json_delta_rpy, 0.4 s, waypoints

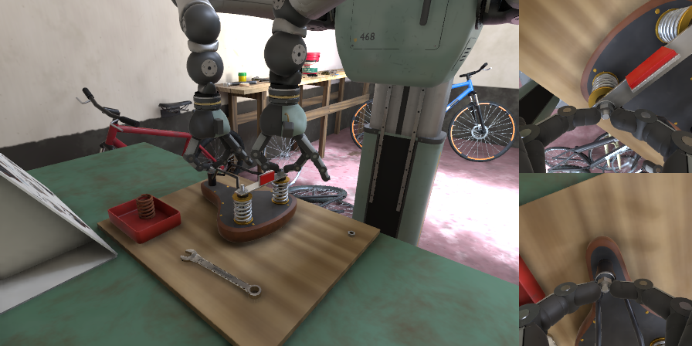R 457 -269 89, 1 0 -100, -97 25 -1, 7, tips 0 -14 128, 23 94 136, 0 11 130, -23 96 135. L 417 -93 117, -1 -1 -100, 61 -79 0, 8, tips 0 14 129, 23 -90 138, 0 -12 130, -23 -91 139. Base. Camera 891 249 368, -70 -59 -40, -65 76 0

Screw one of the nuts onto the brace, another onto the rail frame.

{"right": {"position": {"x": -0.2, "y": -0.2, "z": -0.1}, "rotation": {"roll": 0.1, "pitch": 0.1, "yaw": -14.8}, "grip": 0.00, "thumb": {"thumb_x": 0.0, "thumb_y": 1.0, "thumb_z": 0.0}, "index": {"index_x": 0.0, "index_y": 0.0, "index_z": 0.2}, "middle": {"middle_x": 0.0, "middle_y": -1.0, "middle_z": 0.0}, "ring": {"ring_x": 0.0, "ring_y": 0.1, "ring_z": 0.4}}, "left": {"position": {"x": 0.6, "y": 0.8, "z": -0.8}, "rotation": {"roll": 0.1, "pitch": -0.4, "yaw": -36.8}, "grip": 0.00, "thumb": {"thumb_x": 0.0, "thumb_y": -9.5, "thumb_z": -6.2}, "index": {"index_x": 0.0, "index_y": 4.5, "index_z": 3.0}, "middle": {"middle_x": 0.0, "middle_y": 14.4, "middle_z": -8.2}, "ring": {"ring_x": 0.0, "ring_y": -2.2, "ring_z": -1.4}}, "base": {"forward": 0.1, "left": 0.1, "turn_left": 0.0}}
